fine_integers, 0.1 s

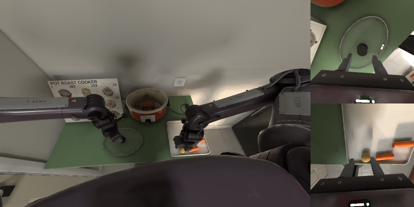R 243 -193 80, 0 1 -100, -5 -100 -1, 45. L 365 151 105, 0 0 -100, -93 -36 0, 56. Base. Head -12 54. Camera 127 -16 695, 57 -12 -81, -21 -98 0
24330,-19335,7951,-31302,713,38,4496,36542,15069,10510,25920,-17727,23,5579,0,0,0,-2083,9408

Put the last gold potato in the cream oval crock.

22947,-20433,6899,-31403,167,-58,4496,36548,15044,10536,25927,-17736,24,5579,-4,-8,-3,-2058,9399
